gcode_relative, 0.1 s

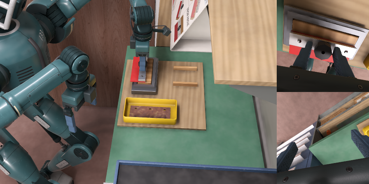R 392 -141 162, 0 0 -100, 0 100 0, 110. L 418 235 78, 0 -1 -100, 37 -93 0, 42. Base. Camera 895 -820 1049, -31 65 -69, 91 41 -2

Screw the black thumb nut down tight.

T2 G91 G1 X0.0 Y0.0 Z0.0 A0.2 B0.1 C11.7 S42.4
